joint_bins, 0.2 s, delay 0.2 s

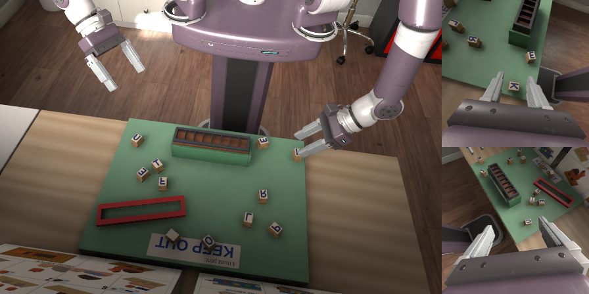R joints 55 25 7 133 54 51 7, 305 -293 202, 36 58 -73, 91 -40 13, 94. L joints 27 30 38 103 61 45 13, 364 186 94, 8 -66 -75, -99 -13 0, 48. Torso joints 694. Base. Camera 899 -2 765, -59 -3 -81, -13 99 5

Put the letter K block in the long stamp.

128 128 128 128 128 128 128 255 128 129 128 127 128 128 128 130 128 128 128 128
